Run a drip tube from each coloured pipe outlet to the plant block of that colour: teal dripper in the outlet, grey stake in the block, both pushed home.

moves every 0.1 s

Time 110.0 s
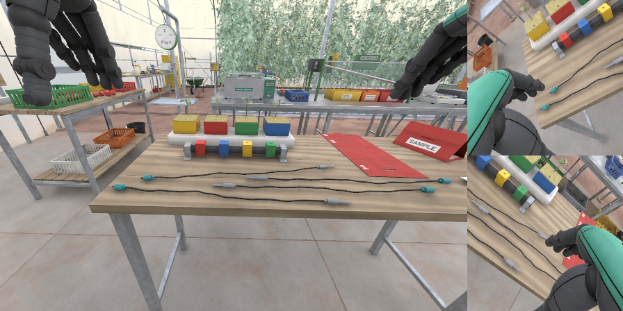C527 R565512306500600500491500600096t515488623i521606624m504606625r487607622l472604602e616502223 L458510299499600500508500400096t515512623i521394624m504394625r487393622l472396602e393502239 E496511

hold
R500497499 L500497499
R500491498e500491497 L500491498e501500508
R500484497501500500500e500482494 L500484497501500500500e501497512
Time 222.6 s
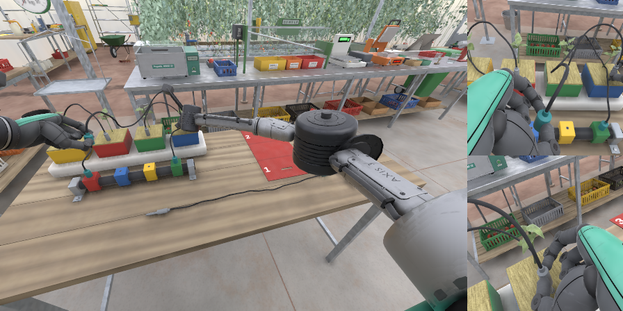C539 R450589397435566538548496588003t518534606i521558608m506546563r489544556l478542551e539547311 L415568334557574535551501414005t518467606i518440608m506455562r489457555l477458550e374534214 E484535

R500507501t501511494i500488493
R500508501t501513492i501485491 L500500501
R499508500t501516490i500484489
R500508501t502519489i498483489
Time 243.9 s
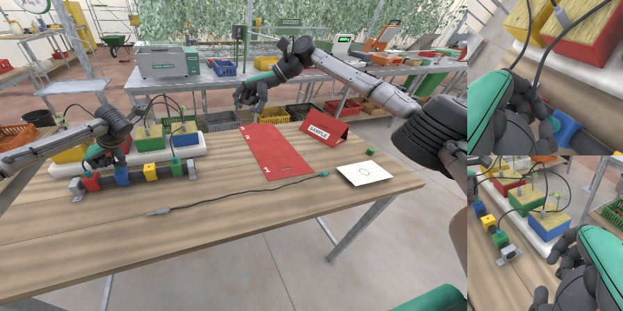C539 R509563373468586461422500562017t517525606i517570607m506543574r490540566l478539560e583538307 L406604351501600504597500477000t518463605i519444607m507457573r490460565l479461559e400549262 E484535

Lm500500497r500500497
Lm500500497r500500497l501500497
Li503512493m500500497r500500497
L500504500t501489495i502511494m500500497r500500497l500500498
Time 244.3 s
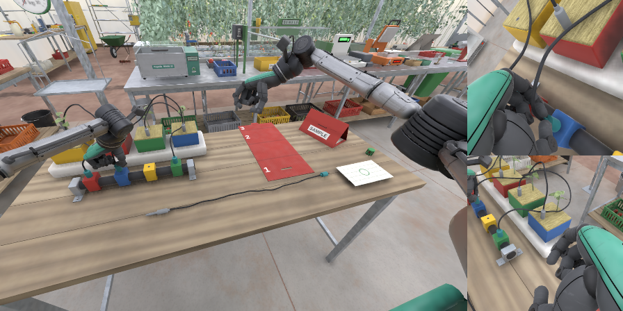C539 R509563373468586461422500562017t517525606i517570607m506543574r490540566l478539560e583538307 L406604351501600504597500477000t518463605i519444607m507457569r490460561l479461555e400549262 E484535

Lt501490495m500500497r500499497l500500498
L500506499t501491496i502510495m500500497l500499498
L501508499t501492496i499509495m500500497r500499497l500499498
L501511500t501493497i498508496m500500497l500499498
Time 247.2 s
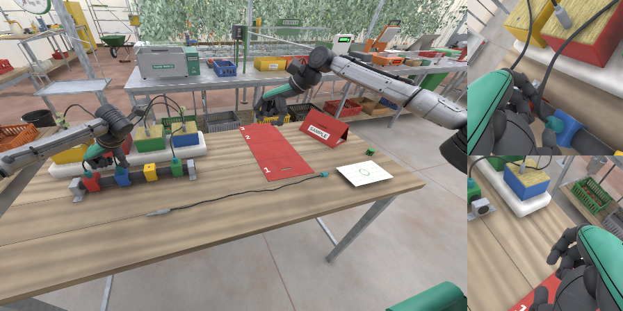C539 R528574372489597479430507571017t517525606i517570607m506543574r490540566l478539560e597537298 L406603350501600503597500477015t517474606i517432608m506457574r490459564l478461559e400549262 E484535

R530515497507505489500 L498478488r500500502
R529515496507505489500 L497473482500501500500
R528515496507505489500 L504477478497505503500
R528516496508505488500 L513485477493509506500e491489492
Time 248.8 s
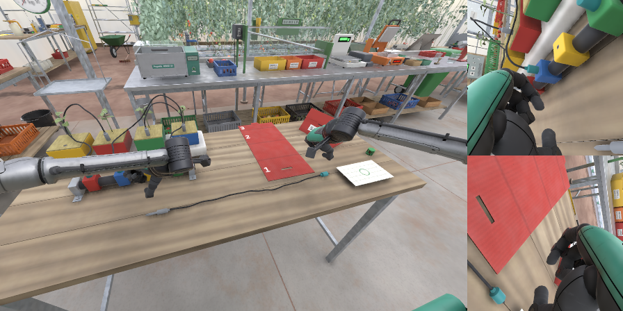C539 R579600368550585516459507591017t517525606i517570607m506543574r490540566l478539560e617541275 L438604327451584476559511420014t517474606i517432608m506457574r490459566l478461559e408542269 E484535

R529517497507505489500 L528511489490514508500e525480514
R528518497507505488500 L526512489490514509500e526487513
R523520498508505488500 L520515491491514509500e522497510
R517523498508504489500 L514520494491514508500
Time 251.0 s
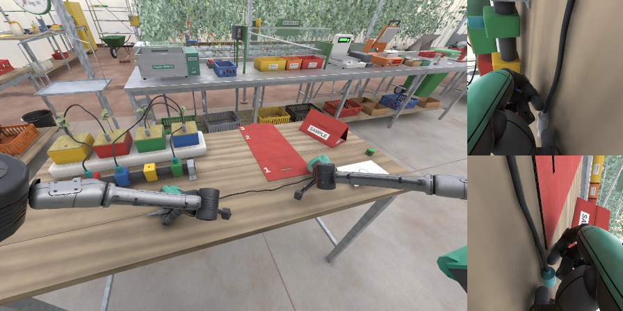C539 R590625367571567521472500596016t516525606i517569608m506543574r490540566l478539560e613548281 L447625322429567479529501404013t517473606i517433608m506457574r490459566l478461559e423547276 E484535

R503499500 L497500499
Rt501503500i501495500 L497500499t501497500i501505500
Ri501495500 Li501505500
Rt501502500i501495500 Lt500498500i500505500
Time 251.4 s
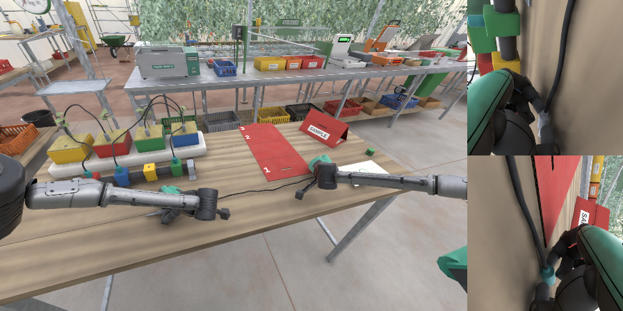C539 R591625366571567521472500596009t517529606i518563608m506543574r490540566l478539560e613548280 L446625322429567479529501404006t517469606i518439607m506457574r490459566l478461559e422547276 E484535

Rt500502500i500495500 Lt500498500i500504500
Rt500503500i500495500 Lt500497500i500504500
Rt500501499i500498499 Lt501499500i500500501
R500498500t501508496i502492495m500500498r500501498l501501498 L499498499t501495497i501506497m500500499r500500499l500499499
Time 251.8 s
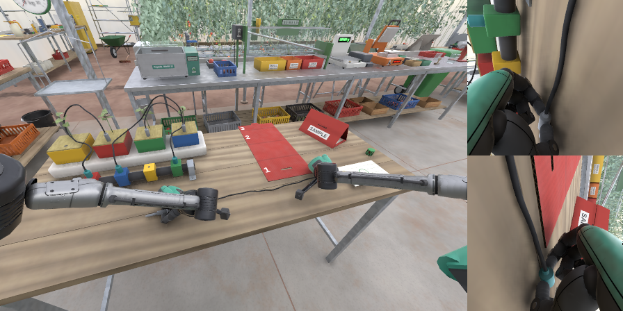C539 R591625366571567521472500596006t517530606i518560608m506543574r490540566l479539559e613548280 L446625322429567479529501404003t517467606i518441608m506457574r490459566l478461559e422547276 E484535

R500494500t502515492i503486491m500500497r500500497 L499495499t502488493i503512493m500500497r500500497l501499498
R500487501t501510496i502490495m500500497r500500497l501500497 L499488500t502486492i503514491l501499497
R500483500t501505498i501493497m500500497r500500497l500500498 L500483500t501491495i501510494m500500497r500500497
R500480500i501493496m500500497r500500497l500500498 L501480500t501495498i499507496m500500497r500500497l501500498
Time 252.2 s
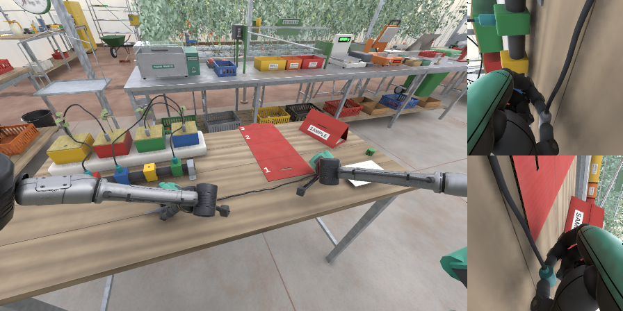C539 R591620366571567521472500596005t518532606i519560608m506544570r490540562l479540556e615546279 L446620321429567479528501404002t518466606i520442608m506457570r490459562l479460556e420544275 E484535

R500481499m500500497r500500497l500500498 L500480500m500500497r500500497l500500498
R501487500m500500497r500500497l501501498 L500487500m500500497r500500497l500500498
Lt500494497m500500497l500500498
Rm500500497r500501497l500501498 Lm500500497r500499497l500499498
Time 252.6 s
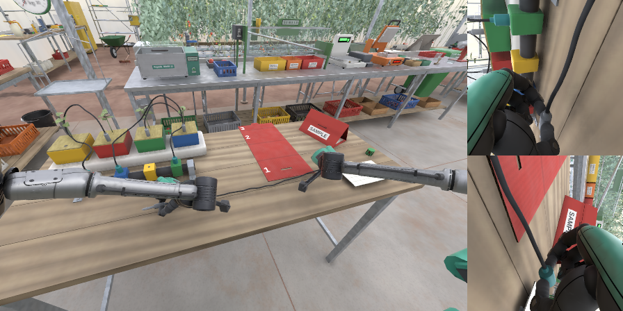C539 R591615367571567521472500596005t519532606i518560608m507544566r490540559l479541554e616545277 L446616322429567479529500404002t518466606i519442608m506456566r490459559l479460553e419542275 E484535

hold
Lm500499497r500499498l500499498
Rt499505497m500501498r499501499l500501498
hold
Lr500499499l500499499
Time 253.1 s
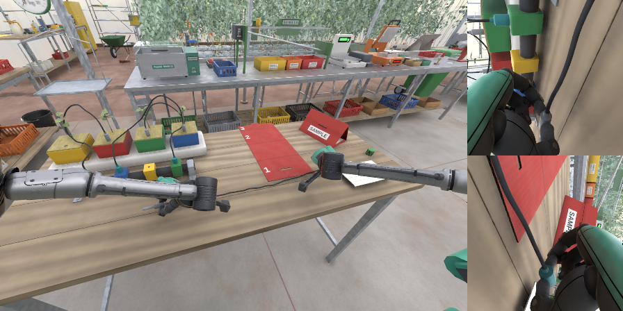C539 R591616367571567521472500596005t518533606i518560608m507544563r490541557l478542551e616545277 L446616322429567479529500404003t518466606i519442608m507455563r490458557l478459551e419542275 E484535

Rr500501499
hold
hold
hold
R500487500500501503500 L499486499503499496500e494490498
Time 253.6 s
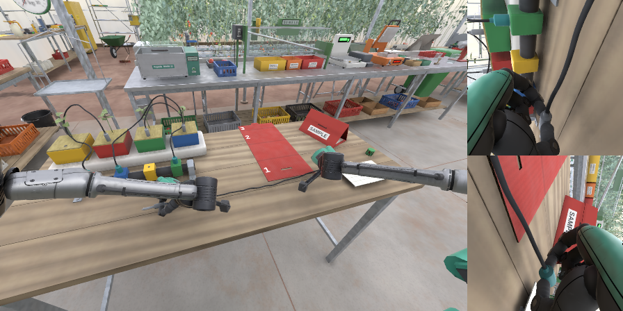C539 R591615366571567521472500596005t518533606i518560608m507545563r490542556l478542551e616545277 L446616321429567479529501404003t518466606i519442608m507455563r490458556l478458551e419542275 E484535

R500473500500501505500 L499472499506497493500
R500459499500502507500t500505497i501491495r500501500 L498458499508495490500t500493496
R499452499500502509500t500504498i501492496 L497452499510494488500t500494497r499499500e478471487
R494451498500502511500 L494451501511493487500t500493496e478464484
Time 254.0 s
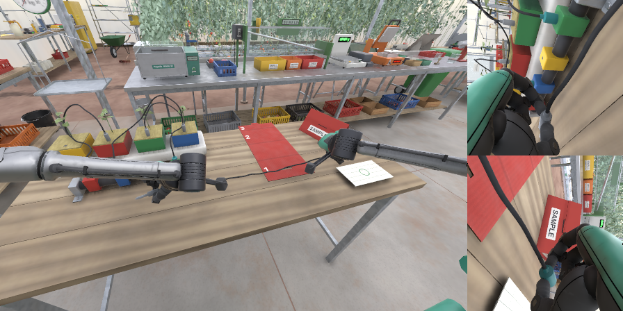C539 R590598366563575519474497597005t518533606i518560608m507545563r490543556l478542551e619542272 L446598322442580484536508407003t518466606i519442608m507455563r490457556l478458551e412532271 E484535

R487455498499503513500 L491456503511493486500t500491495i501509494e478471482
R475463497499503514500 L487465505510493487500t500492496i501509495
R463469496499503515500 L482473508510494487500t500494497i501507496
R455476494500504516500 L478481510509494488500
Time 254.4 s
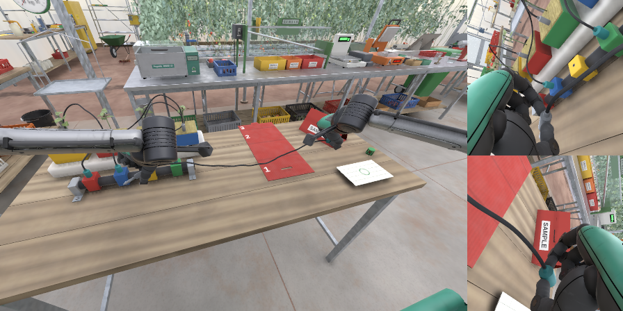C539 R578584364547587516479493598005t518533606i518560608m507545563r490543556l478542551e619539271 L440585324459591493546514413003t518466606i518442607m507455563r489457556l478458551e401524263 E484535

R452481493500504517500 L476486510509494489500
R451484493500504516500e491496518 L477488510509495490500
R451484493500503516500e490494518 L478489510509495490500
R451484493500503516500 L478489511509495490500
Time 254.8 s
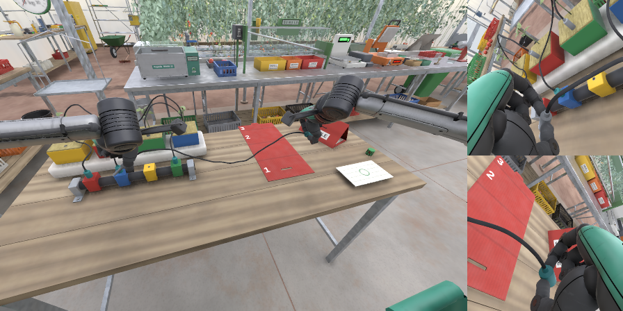C539 R556578361526595514487489598005t518533606i518560608m507545563r490543556l478542551e616538278 L431581329474596502555517418003t518466606i518442607m507455563r489457556l478458551e393525254 E484535

R451485493499504517500 L477490510508495489500
R451485493499504517500 L476489510509495489500e483511480
R451484493500503516500 L476489510509494490500e485508481
R451484493500503516500 L477490510509494490500
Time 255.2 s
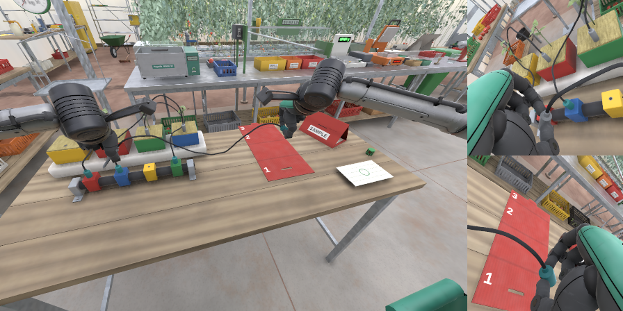C539 R535571358504599512495488599005t518533606i518560608m507545563r490543556l478542551e610537286 L423576334488598512564517425003t518466606i518442607m507455563r489457556l478458551e386528246 E484535

R451484493500503517500 L478489510509495489500
R452486493500503517500t499505497i502491495e483496518 L478490510509495489500
R452485493500503516500t499504498i501492496e482495518 L478490510509495490500
R451485493500504516500e479494519 L477490510509495490500
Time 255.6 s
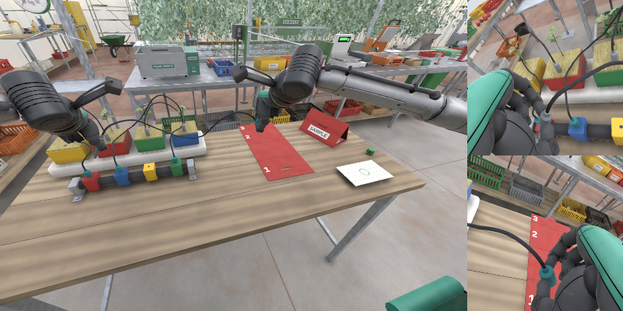C539 R514565355481598512502488599005t517533606i518560608m507545563r490543556l478542551e603535294 L414572338501597525572516432003t518466606i518442607m507455563r489457556l478458551e382529239 E484535

R451485493500504517500 L477490510509495489500
R451486492500503517500t500506496i502490494 L477490510509495489500
R451486492500503516500t500508496i502488493 L478489510509494490500
R451486493500503516500t501510495i503487492 L478490510509494490500
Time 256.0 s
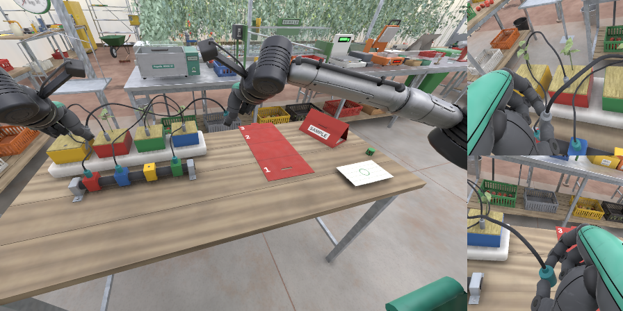C539 R492559352460591513510490599005t517533606i518560608m507545563r490543556l478542551e593535301 L405568343514592537579513440003t518466606i518442607m507455563r489457556l478458551e379531233 E484535

R451486493500503517500t501512494i503485491 L478490510509495489500
R451486492500503517500t501514493i503484490e471501515 L478491509509495489500
R451486492500504517500t501514492i501484489e469499514 L478490509509495490500
R451486492500504516500t502517492i501482489e468499513 L478491509509495490500
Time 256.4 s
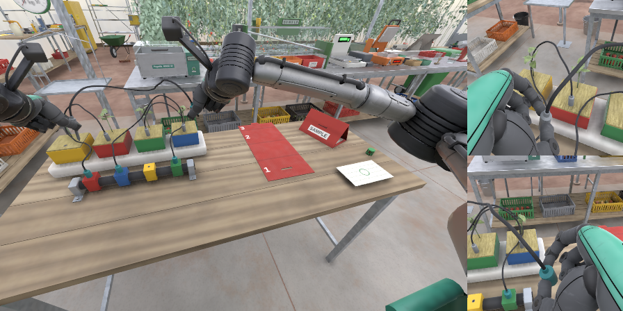C539 R471553348440579515517495598004t516534605i520560607m507545563r490543556l478542551e580535308 L396564348524583550585507447003t518466606i518442607m507455563r489457556l478458551e378533229 E484535

R452487492500503516500t503516492 L479490510509495490500
R459489493500502514500 L482492509507495491500
R468491495501502511500 L485494507505496493500
R483495497501502507500t503515493i503483490 L492496503503498496500
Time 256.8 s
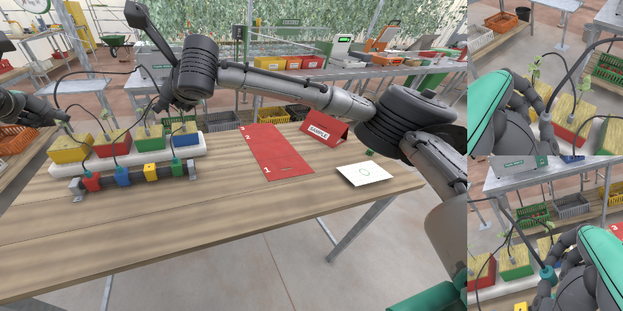C539 R455548346428567517521498598004t517533606i519559608m507545563r490543556l478542551e568537311 L389561352530575559588501453003t518466606i518442607m507455563r489457556l478458551e377535228 E484535

R494498498t502510496i502487493m500501499r500501499
Rt501506498i502490495 L501499499501500500500
R501499500
Rt501507497
